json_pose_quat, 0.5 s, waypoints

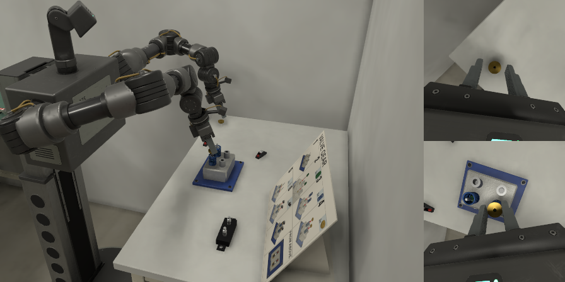R 501 126 131, 29 18 -94, 51 -86 0, 28. L 406 573 50, 25 18 -95, 59 -81 0, 44. Base. Camera 848 -981 830, -26 83 -50, 95 30 0
{"right": {"position": [0.501, 0.126, 0.131], "rotation": [0.048, -0.950, -0.259, -0.167], "gripper": 0.028}, "left": {"position": [0.406, 0.573, 0.050], "rotation": [0.049, -0.939, -0.306, -0.149], "gripper": 0.044}, "base": [0.000, 0.000, 0.000]}

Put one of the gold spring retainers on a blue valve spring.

{"right": {"position": [0.501, 0.126, 0.126], "rotation": [0.049, -0.950, -0.260, -0.168], "gripper": 0.000}, "left": {"position": [0.406, 0.570, 0.044]}, "base": [0.000, 0.000, 0.001]}
